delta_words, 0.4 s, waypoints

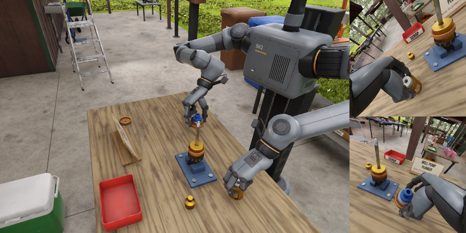R 89 517 698, 15 94 -31, -94 5 -33, 32, tips 16 14 124, 27 80 125, 6 45 64, -14 42 57. L 199 560 427, 1 100 1, 88 -1 47, 38, tips 16 -20 123, 26 -75 125, 6 -74 124, -14 -42 56. Base. Camera 625, 0 58 82, 100 -1 0

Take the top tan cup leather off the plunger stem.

R right 3 down 70 away 16 ccw 1 close 15t505530493i497470492m500500500r500500500 L up 1 close 15t503476494i499512498m500512496r500500500 B500500500
